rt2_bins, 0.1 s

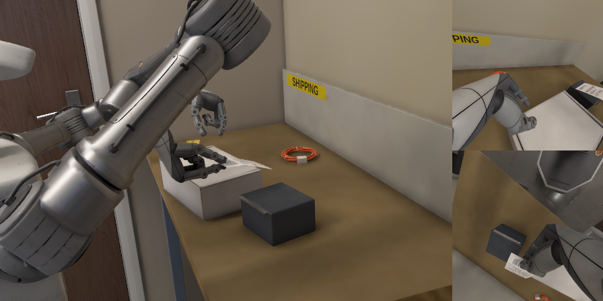R 489 -70 149, 92 -33 -21, -22 2 -98, 0, tips 17 44 134, 18 55 135, 7 48 69, -11 45 61. L 632 169 140, -35 -57 -75, -91 39 13, 15, tips 15 -29 134, 16 -73 136, 7 -47 80, -11 -44 71. Base. Camera -45 -881 506, 53 78 -32, 81 -59 -9

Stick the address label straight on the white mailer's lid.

0 131 146 130 128 128 128 255 128 128 128 128 128 128 128 128 128 128 128 128 128 128 128 128 128 128 219 128 128 128 128 128 128 128 128 128 128 128 128 128 128 128
